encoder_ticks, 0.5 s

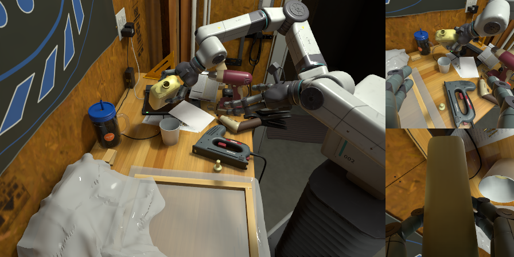R joints 55 132 -47 112 -85 41 72, 462 -651 194, 64 -38 -67, -12 81 -57, 47, tips 0 -34 145, 12 30 147, -12 30 147. L joints 125 2 -81 87 -79 41 -76, 400 -329 328, 17 -85 -49, -98 -20 0, 118, tips 0 68 146, 12 -67 147, -12 -67 147. Torso joints 198. Camera 899 65 754, -47 -58 -66, -79 61 2
2674,3549,1513,3323,1077,2509,2871,47,0,-34,145,12,30,147,-12,30,147,3468,2076,1122,3033,1153,2511,1186,118,0,68,146,12,-67,147,-12,-67,147,198

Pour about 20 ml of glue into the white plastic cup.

2523,3456,1696,3279,1007,2526,3235,32,0,5,129,12,-2,135,-12,-2,135,3468,2076,1123,3033,1156,2514,1183,118,0,69,146,12,-67,147,-12,-67,147,198
